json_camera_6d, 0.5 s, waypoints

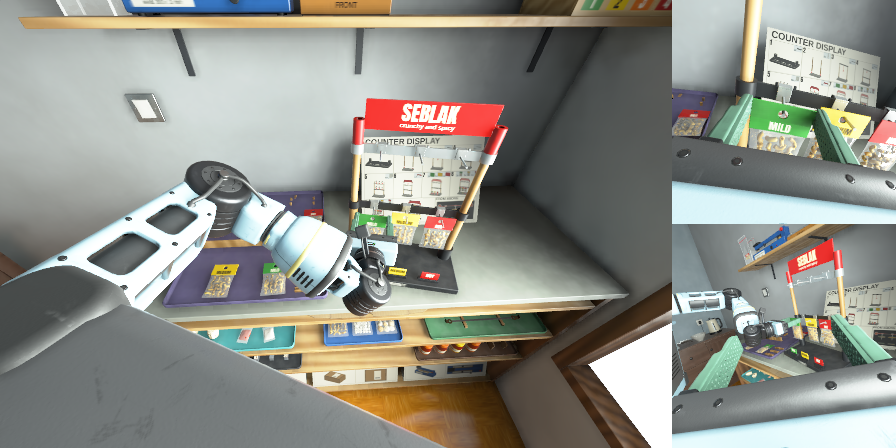R 458 153 264, -70 -60 39, 70 -47 53, 101. L 91 -11 598, 17 -66 73, 99 12 -13, 69. Base. Head 21 42. Camera 584, 0 -74 -67
{"right": {"position": [0.458, 0.153, 0.264], "rotation": [0.135, -0.646, -0.752, 0.702, -0.473, 0.533], "gripper": 0.101}, "left": {"position": [0.091, -0.011, 0.598], "rotation": [0.001, -0.743, -0.670, 0.985, 0.115, -0.126], "gripper": 0.069}, "base": [0.000, 0.000, 0.000], "head": [0.362, 0.734]}

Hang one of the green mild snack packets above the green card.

{"right": {"position": [0.458, 0.153, 0.264], "rotation": [0.135, -0.646, -0.752, 0.702, -0.473, 0.533], "gripper": 0.101}, "left": {"position": [0.096, -0.025, 0.619], "rotation": [0.001, -0.743, -0.670, 0.985, 0.116, -0.127], "gripper": 0.059}, "base": [0.000, 0.000, 0.000], "head": [0.363, 0.734]}
